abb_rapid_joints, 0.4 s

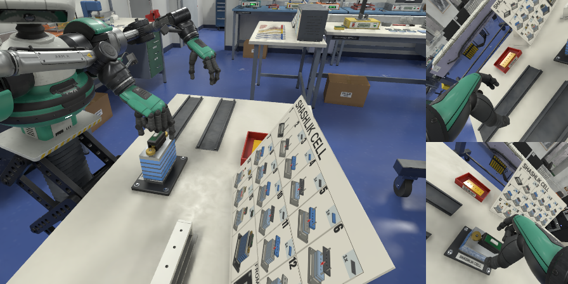R joints 125 36 -105 129 70 -75 90, 423 -22 143, 1 0 -100, 99 12 1, 49, tips 15 3 125, 15 91 126, 6 43 74, -10 41 65, -22 39 59. L joints 107 98 -80 131 88 -70 23, 415 322 182, 0 0 -100, -98 21 0, 77, tips 15 -1 124, 24 -93 125, 7 -93 126, -10 -40 66, -22 -39 59. Torso joints 229. Base. Camera 777 -516 496, -30 78 -54, 93 36 0
T_ROB_R: MoveAbsJ [125.4,36.2,-104.8,128.7,70.1,-75.2,90.2], vmax, fine, tool0;
T_ROB_R: g_MoveTo 49.2;
T_ROB_R: Set_thumb [15.2,2.8,124.7];
T_ROB_R: Set_index [15.1,90.7,125.8];
T_ROB_R: Set_middle [6.2,43.2,74.2];
T_ROB_R: Set_ring [-9.6,40.5,65.3];
T_ROB_R: Set_little [-21.5,38.8,59.4];
T_ROB_L: MoveAbsJ [107.0,97.8,-80.4,131.0,87.5,-70.3,23.2], vmax, fine, tool0;
T_ROB_L: g_MoveTo 76.7;
T_ROB_L: Set_thumb [14.9,-0.9,124.4];
T_ROB_L: Set_index [24.1,-92.5,125.3];
T_ROB_L: Set_middle [6.7,-92.6,125.6];
T_ROB_L: Set_ring [-9.8,-40.5,65.6];
T_ROB_L: Set_little [-21.6,-38.8,59.4];
Set_torso [229.2];
Set_base [0.0,0.0,0.0];

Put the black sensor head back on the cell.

T_ROB_R: MoveAbsJ [130.0,44.2,-100.7,128.6,78.4,-77.2,80.3], vmax, fine, tool0;
T_ROB_R: g_MoveTo 48.9;
T_ROB_R: Set_thumb [15.3,3.5,124.7];
T_ROB_R: Set_index [15.1,91.0,125.8];
T_ROB_R: Set_middle [6.1,43.2,74.3];
T_ROB_R: Set_ring [-9.6,40.2,65.1];
T_ROB_R: Set_little [-21.4,38.8,59.7];
T_ROB_L: MoveAbsJ [106.9,97.7,-80.4,131.1,87.4,-70.2,23.3], vmax, fine, tool0;
T_ROB_L: g_MoveTo 77.0;
T_ROB_L: Set_thumb [15.0,-0.3,124.4];
T_ROB_L: Set_index [24.1,-92.7,125.3];
T_ROB_L: Set_middle [6.7,-92.8,125.6];
T_ROB_L: Set_ring [-9.9,-40.8,64.9];
T_ROB_L: Set_little [-21.4,-38.8,59.4];
Set_torso [230.1];
Set_base [0.1,0.0,0.0];
